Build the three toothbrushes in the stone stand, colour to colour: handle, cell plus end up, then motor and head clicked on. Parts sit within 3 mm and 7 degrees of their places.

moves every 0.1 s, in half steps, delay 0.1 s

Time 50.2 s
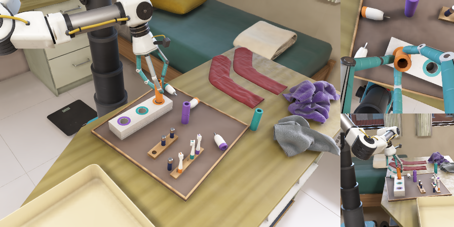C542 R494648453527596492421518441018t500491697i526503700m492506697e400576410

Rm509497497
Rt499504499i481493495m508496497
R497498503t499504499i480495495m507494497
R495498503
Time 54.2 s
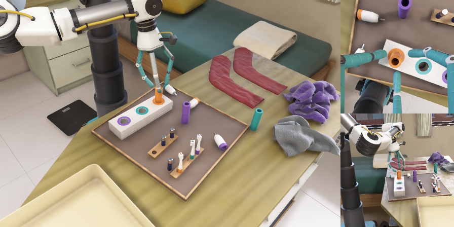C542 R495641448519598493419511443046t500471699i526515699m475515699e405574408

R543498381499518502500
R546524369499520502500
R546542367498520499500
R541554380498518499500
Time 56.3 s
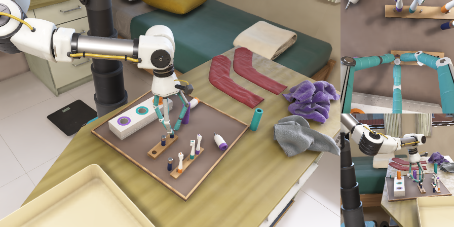C542 R507659413516598489409510460013t500487699i511507699m489506699e408573407

Rt500502500i497498500m503498500
Rt500505498i492496497m508495497
R499496502t500509496i487493494m513493494
R501480502
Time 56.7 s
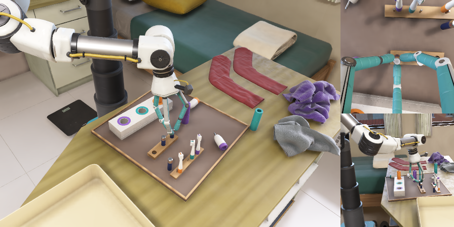C542 R507659413516598489409510459011t500488699i510506699m490505699e408573407

R500456506
R498428516500494500500
R492408531499490502500
R483402555501486504500
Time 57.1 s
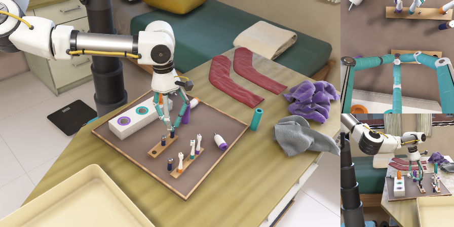C542 R507655413516598489409510459009t500489698i510505698m491505698e408572406

R474404580502482507500
R467412601502480507500
R461422614502480507500
R459434620502480507500
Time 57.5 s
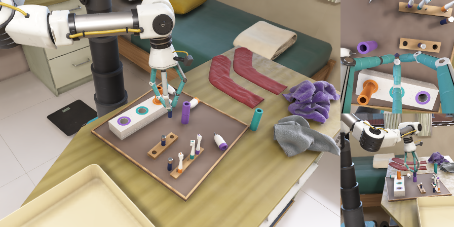C542 R503640423515599491413509452009t500489698i510505698m491505698e408567404

R459446621502482507500e515508506
R463462612503482505500
R469478597503486505500
R477496568503490503500
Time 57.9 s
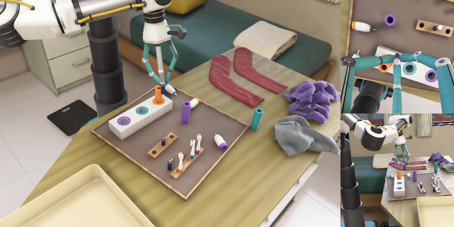C542 R497631441513599494418507443009t500489698i510505698m491505698e410568404

R487510542501494502500
R494512521501496502500
hold
R498504506
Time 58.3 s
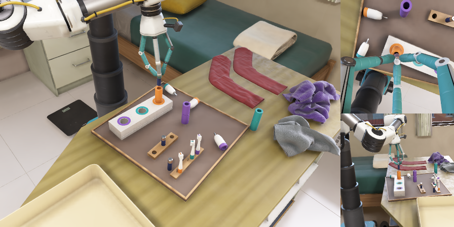C542 R494632450512599495421506439009t500489698i510505698m491505698e412570406

hold
hold
hold
R501502504499500498500
R501506504
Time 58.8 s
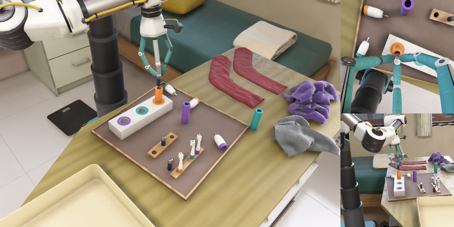C542 R494632450511599496421506439009t500489698i510505698m491505698e412570406

R499510504
R499512504498500499500
R499514502
R501514502
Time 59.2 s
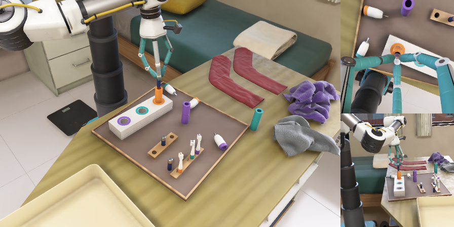C542 R494634450512599495421507439009t500489698i510505698m491505698e411571406

R501510502
hold
hold
hold
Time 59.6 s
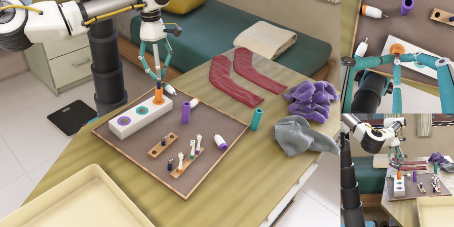C542 R494636450512599494421506439009t500489698i510505698m491505698e411571406

R499510504
R499522502
R499534502
R499536502t500507498i487494495m513495495
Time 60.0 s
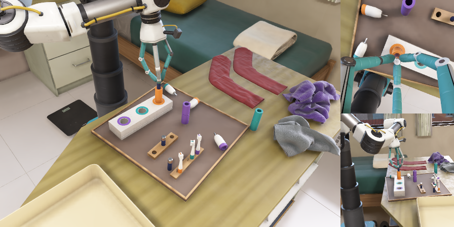C542 R494638450512599495421506439009t500489698i510505698m491505698e411572407

R499532502
R501524504
R501514504
hold
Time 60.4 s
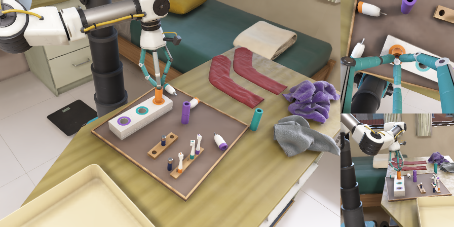C542 R494643450512599495421506439009t500489698i509505698m491505698e410573408

R499502502
hold
hold
hold
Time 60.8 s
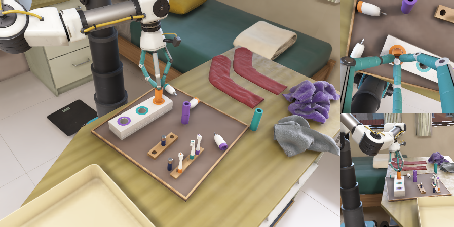C542 R494644450512599495421506439009t500489698i509505698m491505698e410574408

R501500502t500506498i491495496m509496496
Rt500502500i497498499m503499499
Rt500499500i501500500m499500500
R501498502500502500500t500499500i501501500m499501500
R501484502500506500500t500498500i501501500m498501501
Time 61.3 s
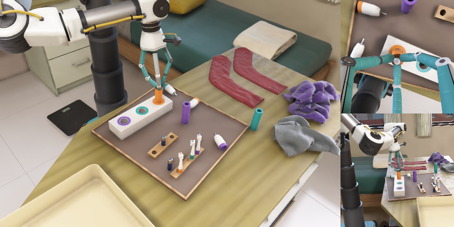C542 R494644450512599495421506439011t500488699i511506699m491505698e410574408

R503468503502514499500t500498500i501501500m498502501
R513458506505526497500t500494500i505503500m494504500
R525460509509538498500t500488500i510506500m489506500
R536476512509544498500t500484501i514508501m485508501
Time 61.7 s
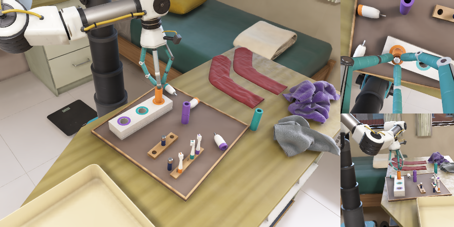C542 R495640450512599495418507444018t500484699i513507699m487508699e410573408

R546490513511548499500t500482501i516509501m484509501
R550504516511548499500t500489500
R550512514511550499500i506504500
R548518513509548498500t500499500m498501500
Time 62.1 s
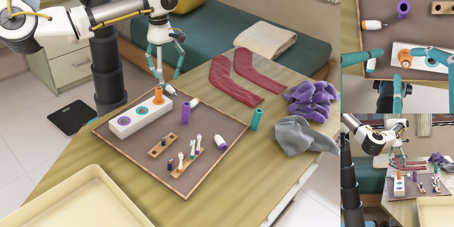C542 R501638452512599498407511466059t500463699i531517700m469518700e415576410

R546522513509548498500
R546524513509548498500
R544526512511550499500
R544528512511550499500
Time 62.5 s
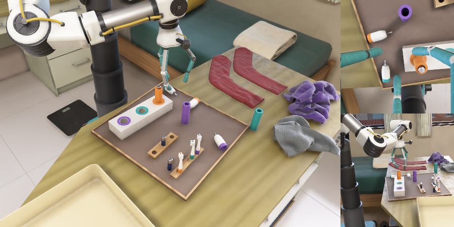C542 R508641453512599500401512491063t500462699i533519700m468519700e420580415

R542530511510550501500
R542532511510548501500
R541534511510548501500
R540534513510548501500
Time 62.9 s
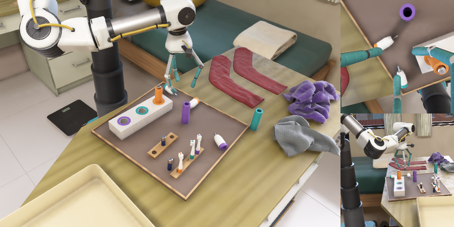C542 R515646455512599502402512519063t500462699i533519700m468519700e424584420

R539534510510548501500e516530540
R537538510510548501500
R533540509508548500500
R525540507506540502500
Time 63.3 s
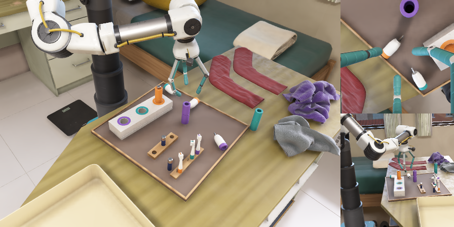C542 R521652456512599505410509543063t500462699i533519700m468519700e428589426

R515534506504528501500
R508524502502516501500
hold
hold
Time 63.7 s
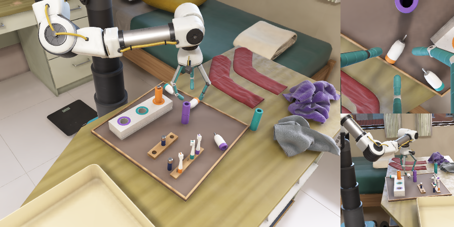C542 R524658457512599506420507559063t500462699i533519700m468519700e429591431

hold
hold
R501520502t500505500i496497500m504497500
R504538501
R504550501t500505500i495497500m505497500
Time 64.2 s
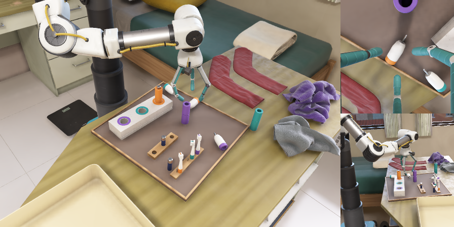C542 R525659457513599506420507560061t500464699i532518700m468518700e429592431

R504544501t500505500i495498500m505498500
R501530502500502500500t500505500i495498500m505498500
R501516502t500505500i495497500m505497500
Rt500505500i495497500m505497500
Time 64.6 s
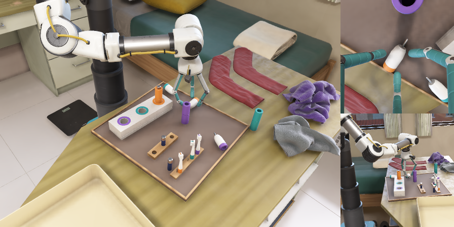C542 R525666457513599506420507560046t500471699i525515700m475515700e429593433

Rt500505500i496497500m505497500
Rt500505500i495497500m505497500
Rt500501500i495497500m501499500
Rt500499500i499499500
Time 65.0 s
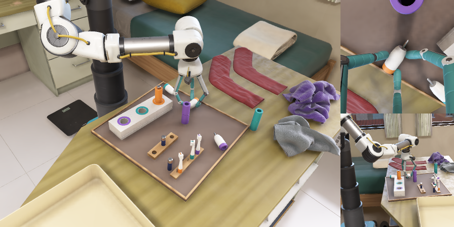C542 R525667457513599506421506561034t500476700i520512700m480512700e429593433

Rt500509498i491495497m511493497
Rt500518495i482489493m520488493
Rt500523492i475485489m526485489
Ri477484490m523484490
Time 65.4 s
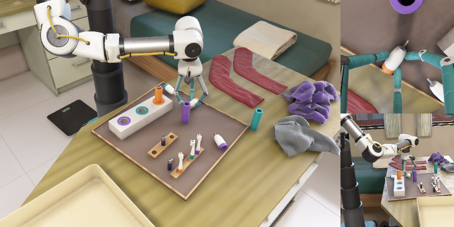C542 R525667457513599506421506561029t500477699i516511699m483511699e429593433

Ri480483491m519484491
R499494502500498500500m518483491
R499478502499494496500i481482491
R498458501500486492500
